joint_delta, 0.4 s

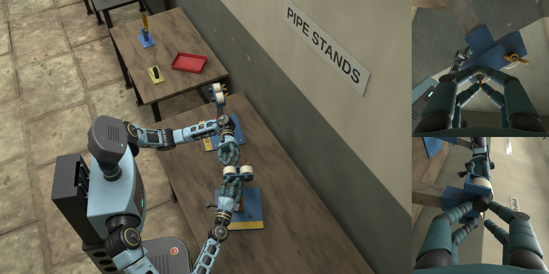R joints 41 52 -60 118 -8 8 53, 488 0 1064, 44 89 10, -28 3 96, 25, tips 19 -20 132, 19 21 133, -19 15 131, -19 -15 131. L joints 29 25 -11 88 -62 87 -9, 483 93 1060, -11 -99 -1, 85 -9 53, 0, tips 19 5 130, 19 -8 131, -19 -6 130, -19 7 129. Torso joints 687. Base. Camera 375 -831 2375, 2 64 -77, 99 -13 -8

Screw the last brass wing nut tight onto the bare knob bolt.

R501499500501500498500482t500532481i500454469m500463474r500538475 L498500501502500498500500t499472482i500541465m500538468r500463470 B500500500
